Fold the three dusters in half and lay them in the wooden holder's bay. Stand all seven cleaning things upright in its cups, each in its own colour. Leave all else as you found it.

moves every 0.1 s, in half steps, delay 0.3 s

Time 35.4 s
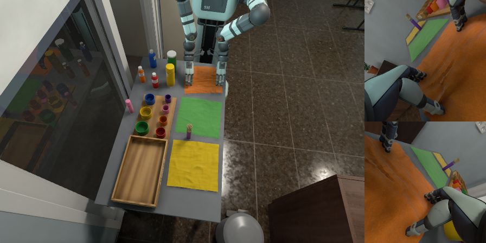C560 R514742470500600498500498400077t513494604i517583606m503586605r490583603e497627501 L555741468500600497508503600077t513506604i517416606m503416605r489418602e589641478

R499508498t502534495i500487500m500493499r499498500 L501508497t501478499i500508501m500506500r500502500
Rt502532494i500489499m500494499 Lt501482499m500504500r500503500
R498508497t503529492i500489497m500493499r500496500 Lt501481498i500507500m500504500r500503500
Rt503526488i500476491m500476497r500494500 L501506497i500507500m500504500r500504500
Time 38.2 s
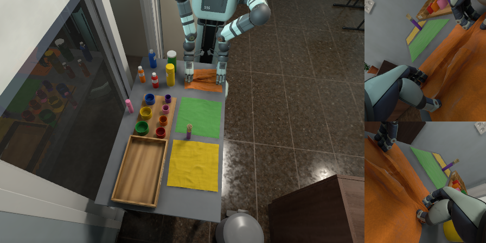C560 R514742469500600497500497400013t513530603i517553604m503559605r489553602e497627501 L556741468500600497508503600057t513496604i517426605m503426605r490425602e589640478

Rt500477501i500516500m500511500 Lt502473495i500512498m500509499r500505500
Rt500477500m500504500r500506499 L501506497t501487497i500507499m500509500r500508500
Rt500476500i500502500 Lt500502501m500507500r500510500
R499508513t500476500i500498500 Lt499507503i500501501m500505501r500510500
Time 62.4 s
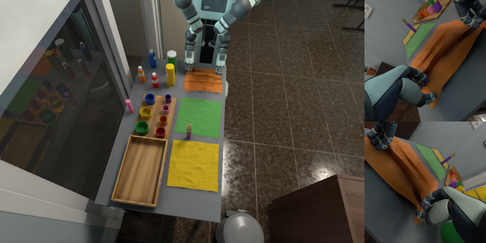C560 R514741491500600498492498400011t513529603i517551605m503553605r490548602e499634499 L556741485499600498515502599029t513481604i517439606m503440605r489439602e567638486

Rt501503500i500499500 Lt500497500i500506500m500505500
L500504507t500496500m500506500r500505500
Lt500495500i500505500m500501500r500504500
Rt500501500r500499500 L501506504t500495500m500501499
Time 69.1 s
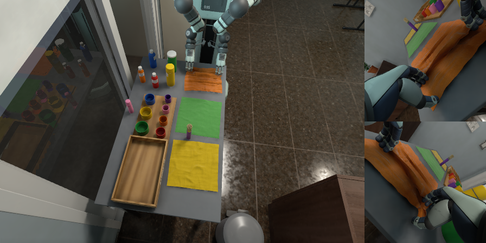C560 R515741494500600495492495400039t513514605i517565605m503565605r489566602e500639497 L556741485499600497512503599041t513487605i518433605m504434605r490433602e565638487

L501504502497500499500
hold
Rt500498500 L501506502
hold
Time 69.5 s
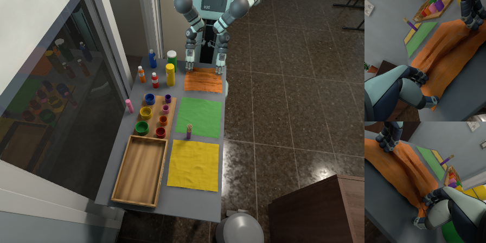C560 R515741494500600495492495400039t512514604i517565605m503565605r489566602e500639497 L556741485499600497512503599042t512488604i518433605m504434605r490433602e565638487

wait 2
Rt501498501
R498504501501500502500 L500506500500500500500
L500506500502500499500
R501506502
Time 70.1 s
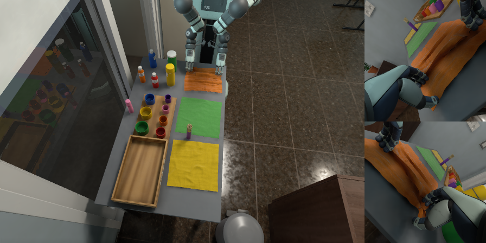C560 R515741494500600495492495400040t512513604i517565605m503565605r489566602e500639497 L556741485500600497512503599042t512488604i518433605m504434605r490433602e565638487

R501506502500500500500t500502500i500498500m500498500r500498500 Lt500498500i500502500m500502500r500502500
Rt500504500m500499500r500495500 L501506502498500501500t500495500m500501500r500505500
Rt501508499i500496500m500498500r500494500 Lt501489499i500505500m500503500r500506500
R499508503497500499500t501513498i500494499m500496499 Lt501484498i500508499m500504499
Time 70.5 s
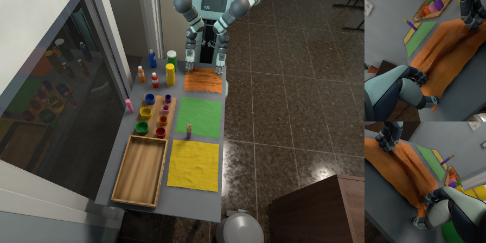C560 R515741494500600496492496400039t512513605i517565605m503565605r489566602e499639497 L556741485500600498512502599042t512488604i518434605m504434605r490433602e566637487

Rt501511498m500497499r500497500 Lm500505499r500503500
R501506497t501514497i500494499m500496499r500498500 L501508497497500499500t501485497i500505499m500504499r500503500
R498506494497500502500t501513498m500496500r500498500 Lt501485498i500504500m500504500r500503500
Rt501510498i500496500m500496500r500497500
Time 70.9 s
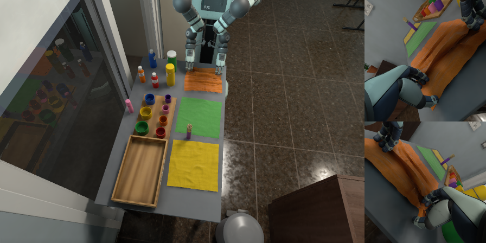C560 R515741495500600496492496400032t513517604i517560604m503562605r489560602e499639497 L556741486500600498512502599034t512485604i518440605m504437605r490439602e566638487

Rt500507499i500496500m500496500r500497500 Lt502485497i500503499m500503500r500502500
Rt500505499i500496500m500497500r500496500 Lt502483497i500503499m500503500r500503500
R501502502t500501500i500498500m500497500r500496500 Lt501484497r500503500
Rt500498501 Lt500499500i500495502m500498501r500497500
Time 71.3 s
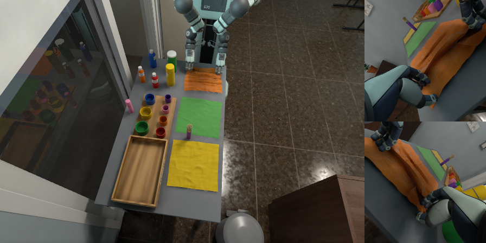C560 R515742494499600494492494400014t514530602i517555604m504558604r489557602e501640497 L556741486500600498512502599028t512483604i518445604m504441604r490442602e566638487

Rt499496502i500501501m500498501r500497500 Lt501494499i500497501m500499500r500499500
Rt499495502i500502501 Lt501489498i500501500m500501500r500503500
Lt501488499i500503500
Rr500499500 Lt501487498
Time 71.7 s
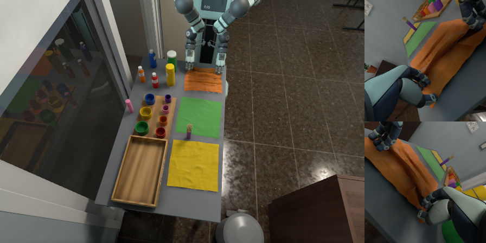C560 R515742493499600494492494400011t514531602i517552604m504556604r489553602e501640497 L556741486500600498512502599028t512484604i518444605m504443605r490443602e566638487

R501504504t500496501 L501506497t501488499
R501506504499502498500t499495502m500500501r500503500 L499504496498500501500t501490499i500499500r500501500
Rr500503500 L501504494500500500500t501492499m500499500
R501506504498500501500t500501500i500498500m500499500r500499500 Lt501498500i500494501m500497501r500493500
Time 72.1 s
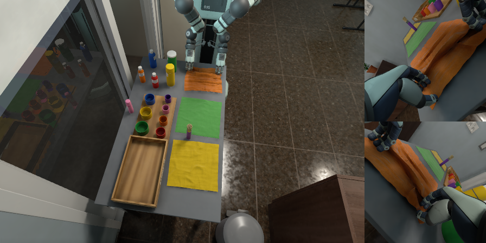C560 R515741493499600494492494400013t513529603i517554605m504556605r489551602e501640497 L556741486500600498512502599026t512484604i518446605m504444604r490447602e566638487

R501506504498500501500t501507498i500494499m500497499r500497500 L501504497502500499500r500493500
R500500500502500499500t501510497i500492498m500496499 L499500503500500500500
Rt501510497r500498500 Lt500499500i500496500m500498500
Rm500496499 Lt500499500i500496500m500497500
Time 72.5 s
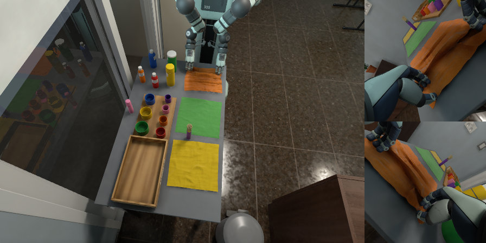C560 R515741493499600492492492401012t513530603i517553605m504556605r489552602e504641497 L556741486500600499512501599025t513481604i518444605m504443605r490444602e568637486

Ri500496499m500497499r500498500 Li500496500
Rt500506498 L501500502
Lm500500501
Rm500498500r500499500 Li500501500
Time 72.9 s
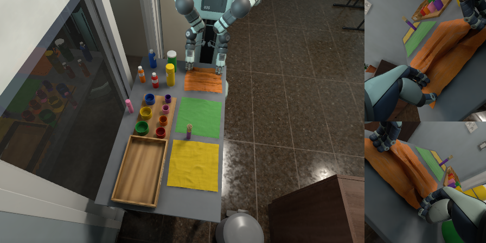C560 R515741493500600493492493401003t514535602i517548604m504552604r489549602e502640497 L556741486500600500512500599028t512481605i518441605m504441605r490440602e567637486

Rt500507498i500495499 Lm500501500
Rt501511495i500492497m500496499r500499500
Rt501512495r500499500
Ri499491497m500495499r500499500
Rr500499500
Rt500512495r500499500
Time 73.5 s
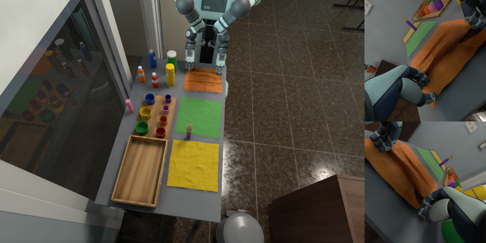C560 R515741493500600493492493401001t514536602i518548604m503550604r489547602e502640497 L556741486500600499512501599027t512481605i518441605m504441605r490440602e567637486

Rt501513495i500490497r500499500 Lm499500500
Ri500490496r500499500
Rt501514494i500489496m500496498r500499500
Rr500498500
hold
R500500500 L500500500 B499500500
R501500497m501497499 L499500496m501500500 B498500500
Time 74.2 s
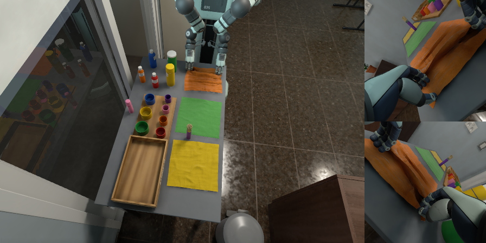C560 R515741493500600493492493401000t514536603i518549605m503548604r489545602e502640497 L556741486500600499512501599027t512481605i518441605m503441605r490440602e567637486

R499500496 L498500494 B496500500
R499500491 L499500491m501500501 B495500500
R498500489 L498500489 B493500500
R498500487 L498500487 B492500500
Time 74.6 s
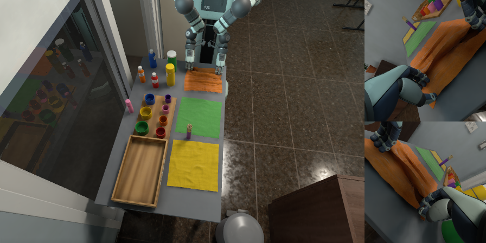C560 R515741493500600493492493401000t514536603i518549605m504548604r489544602e501640498 L556741485500600499512501599027t512481605i518441605m503441605r490440602e568637487

R497500485 L496500483m500499500 B491500500
R498500482m500497499 L495502482 B490500500
R495502479 L495500479m499499500 B488500500
R494500477 L494500477 B487500500
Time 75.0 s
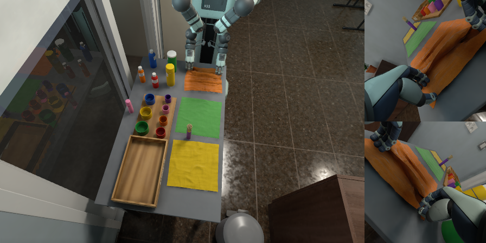C560 R515741493500600493492493401000t514536603i518549605m504547604r489544602e496638502 L556741485500600499512501599027t513480605i518441605m504442605r490440602e572636489

R496500476 L494500477 B487500500
R495502475 L495500475m500499500 B486500500
R494500473 L494500470 B485500500
R495500472 L494500470 B484500500
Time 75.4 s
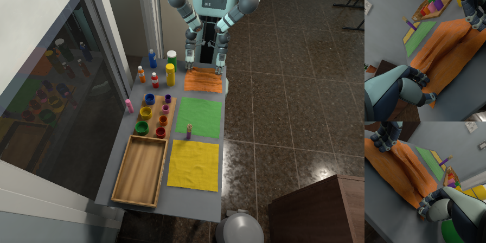C560 R515741493500600493492493401000t514536603i518549605m504547604r489544602e491636508 L556741486500600499512501599027t512480604i518441605m503441605r490440602e578634492

R494502470 L494500470t501500500 B484500499
R494502470 L493500468 B483500499
R494500470 L493500468 B483500500
R491500470 L491500470 B483500500
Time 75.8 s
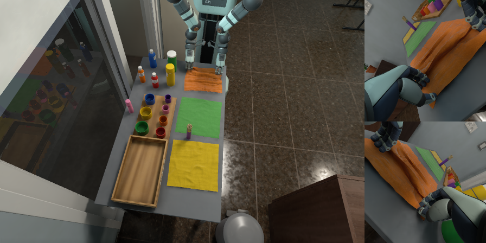C560 R515741493500600493492493401000t514536603i518549605m504547604r489544602e487635515 L556741485500600499512501599027t512480605i518441605m503441605r490440602e584633498

R493502468 L493500468 B483500500
R494502470 L493500468 B484500500
R494500470 L493500468e517508493 B484500500
R493500471e487506502 L494500470 B484500500
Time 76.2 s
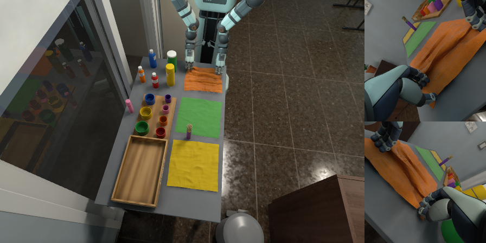C560 R515741493500600493492493401000t514536603i518549605m504547604r489544602e486634523 L556741486500600499512500599027t512480604i518441605m503441605r490440602e588633504

R493502471e488508501 L494500470 B484500500
R494500473e493506500 L494500473498502501500 B485500500
R494500473e494506499 L494500473 B486500500
R495502475 L495500475 B486500500
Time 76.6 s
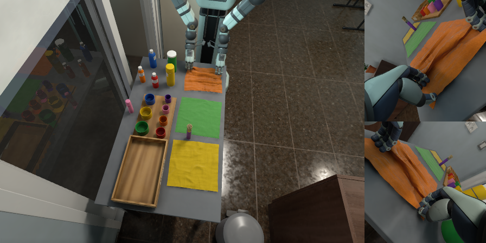C560 R515741493500600493492493401000t514536603i518549605m504547604r489544602e485634531 L556741485500600500512500599027t513481605i518441605m503441605r490440602e592634510

R494502477 L494500477 B487500500
R494500480 L495500479 B488500500
R495502482 L495500482 B490500500
R497502485 L497500485 B491500500
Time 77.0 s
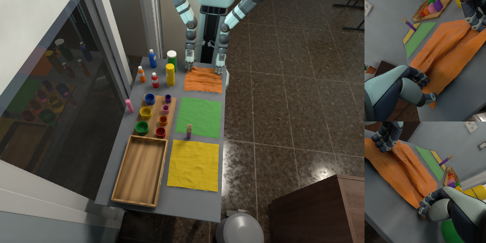C560 R515741493500600493492493401000t514536603i518549605m504547604r489544602e485635536 L556741486500600499512501599027t513480604i518441605m503440605r490440602e594634516

R498500487 L495500486 B492500500
R498500489 L497500488m500501500 B493500500
R497502492 L497500492 B495500500
R498502494 L499500496 B496500500
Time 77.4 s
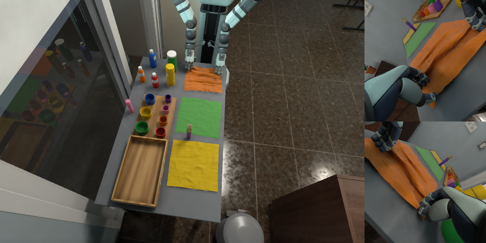C560 R515741493500600493492493401000t514536603i518549605m504547604r489544602e486635540 L556741486500600499512501599027t513480604i518441605m503440605r490440602e595635519

L501500497
L500500500
hold
hold
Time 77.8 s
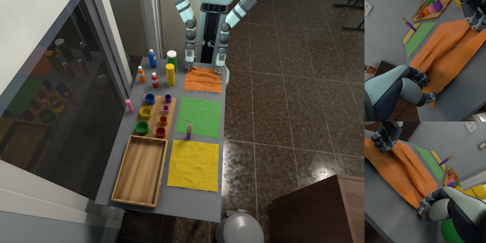C560 R515741493500600493492493401000t514536603i518549605m504547604r489544602e486636542 L556741486500600499512501599026t513480604i518441605m503441605r490440602e595635521

Lm500499500
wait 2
R501496502 L500500500506500498500t501501500
R501492502 L500500500511500498500
R501492504 L501500504507500500500
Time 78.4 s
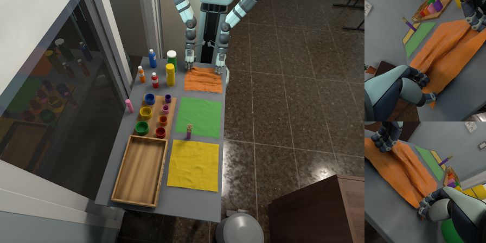C560 R515741493500600493492493401000t514536603i518549605m504547604r489544602e486636542 L556741486500600499512501599027t513480604i518441605m503441605r490440602e595635521

R502494511 L502502511503500501500t499500500
R505494518 L503502519
R506492523 L505502528
R506492527 L507502532i500502500m500502500
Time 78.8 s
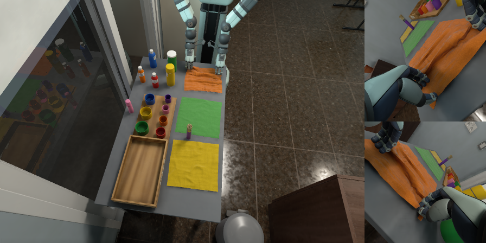C560 R515740494500600493492493401000t514536603i518549605m504547604r489544602e486634542 L556741486500600504512496599029t513481604i518440605m503440605r490440602e596635521

R506494530 L508502533
R506494530 L506502534m501503500
R507494529 L506502534m501504500
R507494529 L506502534
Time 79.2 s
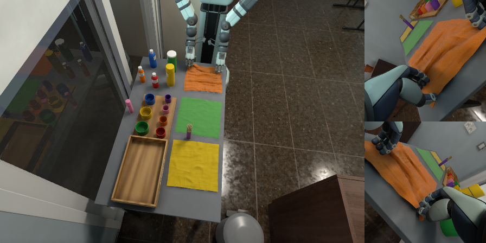C560 R516739499500600493492493401000t514536603i518549605m504547604r489544602e486633543 L557740491501600504512496599029t512481604i518441605m503438605r490440602e596634521

R507494529 L506502534m500504500
R506494527 L507502532m500504500
R505494525 L506502527
R505496521 L504502524m499504500
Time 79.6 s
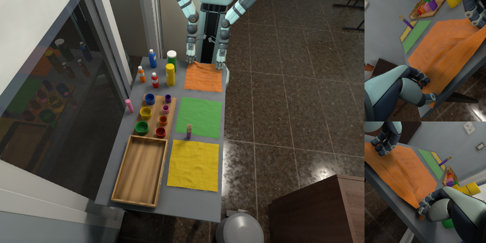C560 R517738505500600493492493401000t514536603i518549605m504547604r489544602e487631543 L558740497500600504512496599028t512481604i518441605m504440606r490440602e595633522

R503496512 L503504519
R503498508
Lm500504499
hold
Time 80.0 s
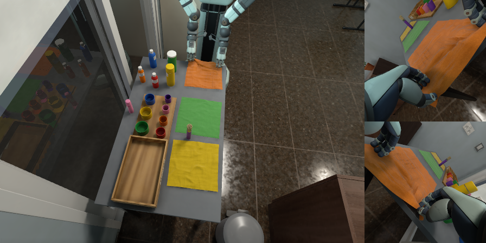C560 R518737509500600493492493401000t514536603i518549605m504547604r489544602e488630543 L559740501500600503513497599027t512481604i518441605m503441606r490440602e594632522

hold
Lm500503499
hold
L503502512504500499500
L505500518504502499500t500501500i500498500m500499500r500498500
L505502518500504500500t500502500i500499500m500495500
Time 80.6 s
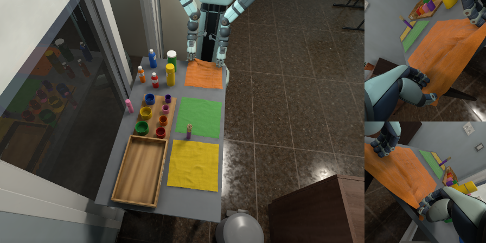C560 R518737509500600493492493401000t514536603i518549605m504547604r489544602e488630543 L559741501500600504513496599027t512481604i518441605m503442605r490440602e594632522

L505502514496506501500
L505502511494508502500t500504500i500499500m500494501r500497500
L505500511493508500500t500502500i500501500m500497501r500498500
L505500511493508500500t500505500i500498499m500495500r500495500
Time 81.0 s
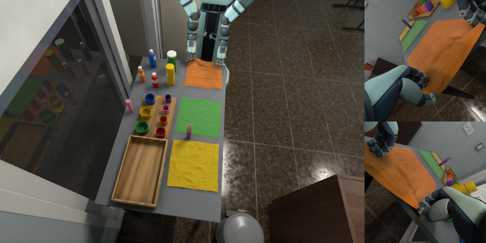C560 R518737509500600493492493401000t514536603i518549605m504547604r489544602e488630543 L560740504500600504514496599031t512482604i518436606m503441605r490439602e595632522

L504500509492508503500t500501500i500500499m500498500r500498500
L504500507492508503500t500504500i500496500m500495500r500496500
L504500507491506501500t500501500i500499500m500498500r500499500
L504500507491506501500t500505500i500496500m500496500r500496500
